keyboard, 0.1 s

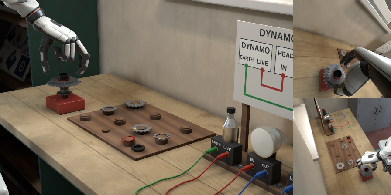R -293 436 1644, -1 100 0, 100 1 1, 94, tips 22 9 176, 33 124 178, 9 125 178, -14 58 91, -30 56 84. Camera 581, 0 31 95, 100 1 0

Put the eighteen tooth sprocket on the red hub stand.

> ring 0 -1 2
